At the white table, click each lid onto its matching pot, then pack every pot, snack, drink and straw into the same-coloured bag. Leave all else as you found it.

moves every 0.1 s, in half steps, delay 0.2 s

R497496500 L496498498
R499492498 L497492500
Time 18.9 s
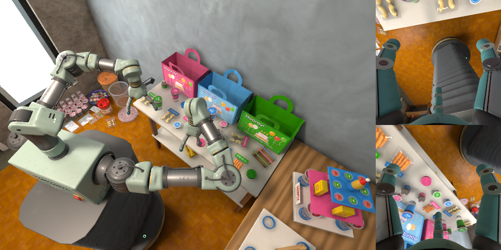C555 R510710375500600500406500533142t500418647i571541647m429541647e536674314 L442705427500600500594500466142t500582647i571459647m429459647e371646436

R499478498e500482503 L497478500e504484499
R497460497e500466503 L499460498e504466499
R496442498e500448503 L497442497e504448499
R496432498e500442506 L497432497e503440497
R497436500e500444506 L496436498e503444497
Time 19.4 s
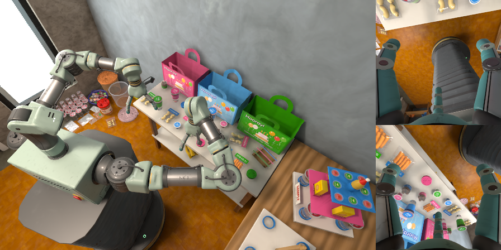C555 R510707375500600500406500534142t500418647i571541647m429541647e536672314 L442703427500600500594500466142t500582647i571459647m429459647e371644436

R497444500e501450504 L497444500e504450499
R497454500e500454500 L497454500e504456502
R499466498e500460500 L499466498e503466503
L497482497
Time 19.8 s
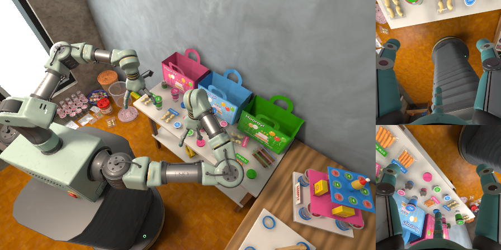C555 R510697375500600500406500534142t500418647i571541647m429541647e536662315 L441692427500600500594500466142t500582647i571459647m429459647e371634435

R497492497
hold
hold
hold
